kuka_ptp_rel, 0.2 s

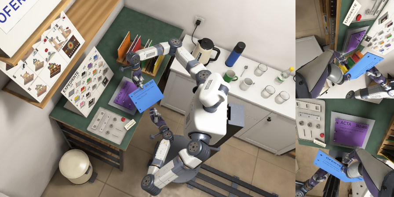R joints 69 53 -65 97 107 -101 88, 444 -194 229, -67 61 -42, 32 -28 -91, 0, tips 15 41 123, 23 54 125, 6 54 125, -10 43 56, -22 42 51. L joints 45 37 -105 132 -37 -45 -108, 336 -82 164, 42 -83 37, -29 26 92, 36, tips 15 -21 124, 24 -72 126, 7 -73 125, -10 -40 66, -21 -39 60. Torso joints 777. Camera 398 645 1703, -1 -46 -89, -98 -17 10

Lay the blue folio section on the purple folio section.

L: PTP_REL {A1 0.85, A2 -1.68, A3 0.64, A4 -0.84, A5 2.19, A6 -0.26, A7 -0.05}
L: GRIP(27.1)
L: SET_index({index_x 0.0, index_y 1.4, index_z 0.0})
L: SET_middle({middle_x 0.0, middle_y 1.2, middle_z 0.0})
